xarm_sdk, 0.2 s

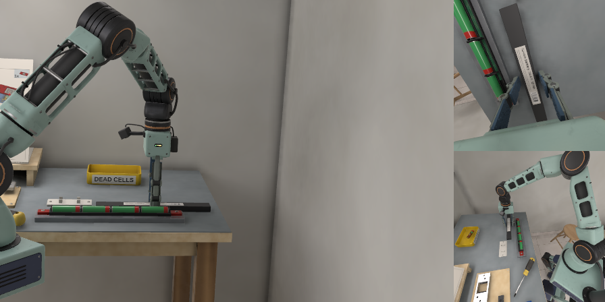R 555 -3 25, 0 0 -100, 73 68 0, 48. Base. Camera -875 -1145 566, 82 53 -22, 56 -83 6
arm.set_servo_cartesian([555.3, -3.2, 24.6, -179.8, -0.2, 133.2])
arm.set_gripper_position(297)
base.move(0.0, 0.0, 0.0)

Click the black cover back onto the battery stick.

arm.set_gripper_position(50)
base.move(-0.2, 0.0, 0.0)
